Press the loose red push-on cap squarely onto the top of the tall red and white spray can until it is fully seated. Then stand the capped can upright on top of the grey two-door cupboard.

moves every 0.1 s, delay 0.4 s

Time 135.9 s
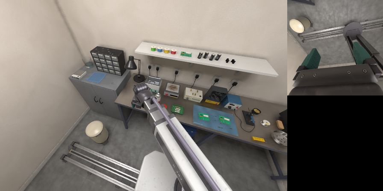C550 R495654349500600500594500467094e506605326

hold
R505500505500496500500
R514500514500491500500
R526500526500483500500
R537500537500477500500
R543500542500472500500
R545500544500471500500
R544500544500471499500
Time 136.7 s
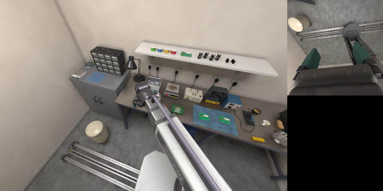C550 R502654355500600500598500481094e510605330

R544500544501471499500
R545500545501471499500
R545500545501471500500
R545500545500471500500
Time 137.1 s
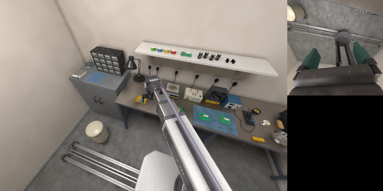C550 R516654369499600499599501514094e522605345

R544500544500471499500
R545500544500470499500
R545500544501471499500
R541500541501473500500
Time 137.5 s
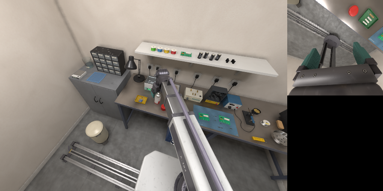C550 R533654386499600500587501550094e536605361

R534500534501478500500
R524500524500484500500
R515500515500491499500
R507500507500495499500
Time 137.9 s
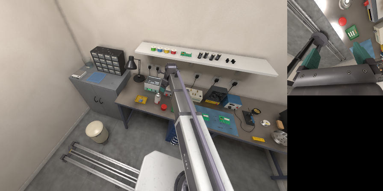C550 R550654402500600500562500579094e549605377

hold
hold
hold
R500501500
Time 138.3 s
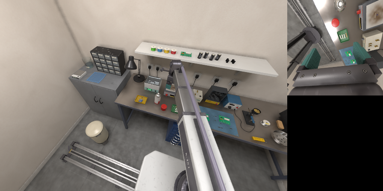C550 R557654409500600500549500587094e555605384

R500504500
R500508500e500508500
R500513500e500513500
R500518501e500518500
R500522500e500522500
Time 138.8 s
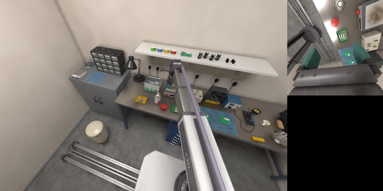C550 R557654409500600500548500588094e555605384

R500526500e500524500
R500529500e500525499
R500532500e500525500
R500532500e500525500
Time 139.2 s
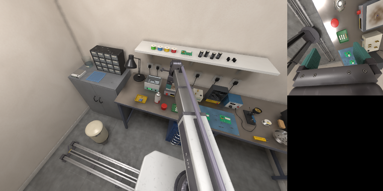C550 R557654409500600500548500588094e555606384

R500532500e500525499
R500531500e500525500
R500533500e500526500
R500532500e500525500
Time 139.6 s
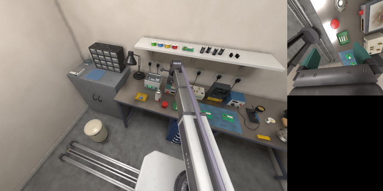C550 R557654409500600500548500588094e555606384

R500532500e500525500
R500532500e500525500
R500532500e500525500
R500532500e500525500
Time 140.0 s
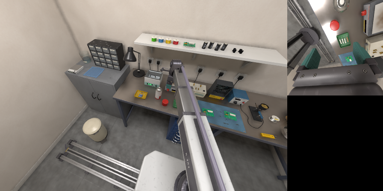C550 R557654409500600500548500588094e555606384

R500533500e500525500
R500533500e500525500
R500533500e500526500
R500533500e500526500
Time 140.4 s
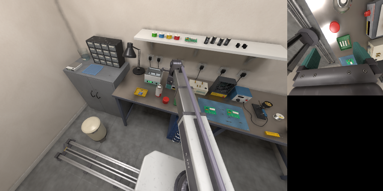C550 R557654409500600500548500588094e555605384

R500532500e500526500
R500532500e500525500
R500533500e500525500
R500532500e500526500
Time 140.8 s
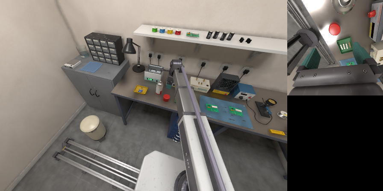C550 R557654409500600500548500588094e555605384

R500532500e500525500
R500532500e500525500
R500532500e500525500
R500532500e500525500
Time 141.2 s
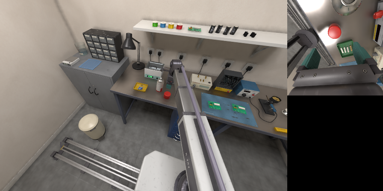C550 R557654409500600500548500588094e555606384

R500532500e500525500
R500531500e500525500
R500528500e500525500
R500524500e500524500
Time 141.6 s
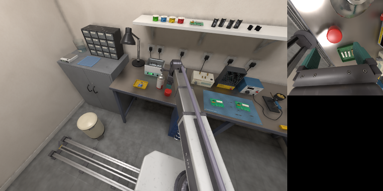C550 R557654409500600500548500588094e555606384

R500518500e500518500
R500511500e500511500
hold
hold
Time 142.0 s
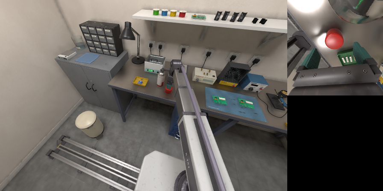C550 R557654409500600500548500588094e555606384

hold
R500501500
R500507500e500507500
R500516500e500516500
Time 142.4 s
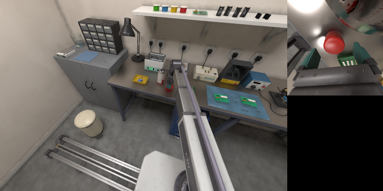C550 R557654409500600500548500588094e555605384

R500525500e500523500
R499528500e500526500
R500527500e500526500
R500521500e500521500
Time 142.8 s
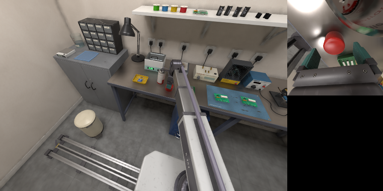C550 R557654409500600500548500588094e555605384

hold
hold
hold
hold
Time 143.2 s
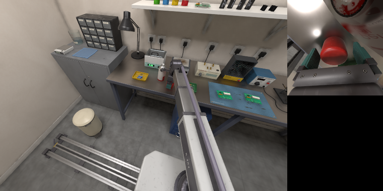C550 R557654409500600500548500588094e555605384

hold
R498500500500500500464
R497500500
R497501500
hold
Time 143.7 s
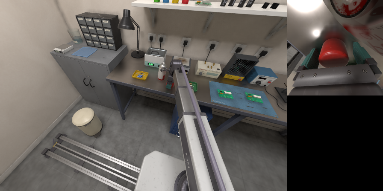C550 R557654409500600500548500588094e555605384

hold
hold
hold
hold
